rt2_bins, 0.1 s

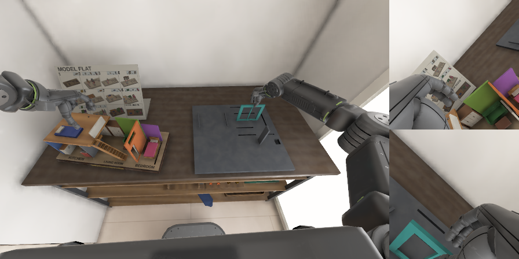R 665 -340 148, 0 0 -100, 100 -2 0, 18, tips 13 24 105, 20 54 105, 5 55 105, -9 34 55, -18 33 50. L 442 311 328, 0 0 -100, -99 17 0, 60, tips 13 -3 105, 20 -75 105, 5 -75 105, -8 -33 56, -18 -33 50. Base. Camera 128 -4 644, 61 -3 -79, -6 -100 0

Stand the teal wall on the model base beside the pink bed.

0 128 128 127 128 128 128 199 128 128 128 128 128 128 128 128 128 128 128 128 128 128 128 128 128 128 128 128 128 65 128 128 128 128 128 128 128 128 128 128 128 128 128 128 128 128 128 128
